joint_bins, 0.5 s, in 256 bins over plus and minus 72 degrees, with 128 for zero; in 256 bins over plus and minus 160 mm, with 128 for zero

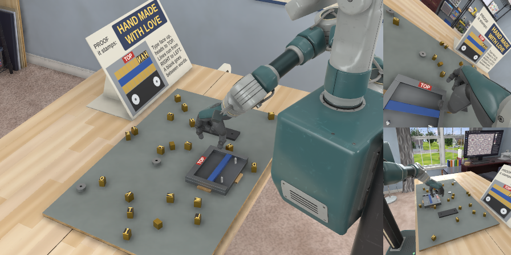R joints 94 47 -111 133 -140 74 -89, 450 -81 79, 1 -3 -100, 100 9 1, 33, tips 15 15 125, 15 83 125, 6 43 74, -10 40 66, -22 40 59. Torso joints 753. Camera -283 707 885, 59 -57 -58, -70 -72 0

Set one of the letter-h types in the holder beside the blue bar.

129 127 130 110 135 127 131 51 128 130 128 128 121 128 128 129 128 128 128 129 129 128 128 128
